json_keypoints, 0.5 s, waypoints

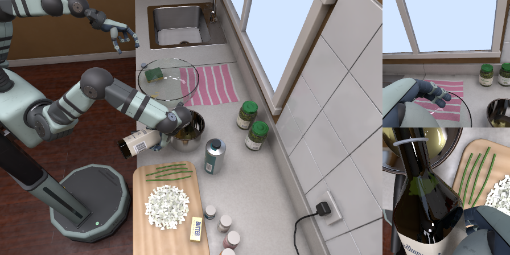R 283 -471 185, -24 89 -40, -17 -44 -88, 61, tips 15 7 105, 18 82 105, 4 81 106, -11 80 102. L 431 -256 404, -19 -60 -78, -98 21 7, 60, tips 13 -3 104, 20 -76 106, 5 -76 106, -8 -34 55. Camera -43 -899 965, 47 34 -81, 60 -80 1
{"right": {"points": [311.6, -576.9, 232.8, 289.8, -452.6, 221.1, 275.6, -488.4, 149.5], "thumb": [14.6, 7.4, 104.5], "index": [17.9, 81.7, 105.0], "middle": [3.7, 81.0, 105.5], "ring": [-10.9, 79.6, 102.2]}, "left": {"points": [453.8, -183.5, 497.6, 392.3, -247.2, 407.2, 470.6, -263.9, 401.3], "thumb": [12.5, -3.1, 104.2], "index": [19.8, -75.7, 105.5], "middle": [5.4, -76.3, 105.5], "ring": [-8.3, -34.0, 55.3]}}

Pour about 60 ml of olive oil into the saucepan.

{"right": {"points": [311.5, -576.3, 234.1, 288.3, -455.2, 216.8, 276.5, -484.1, 158.0], "thumb": [16.8, 51.5, 90.4], "index": [17.1, 55.7, 105.0], "middle": [3.9, 58.1, 102.5], "ring": [-10.8, 73.8, 102.5]}, "left": {"points": [453.5, -183.1, 497.9, 392.1, -246.8, 407.4, 470.2, -263.4, 401.6], "thumb": [12.4, -3.0, 104.2], "index": [20.0, -76.5, 105.2], "middle": [5.4, -76.1, 105.5], "ring": [-8.3, -34.2, 55.0]}}
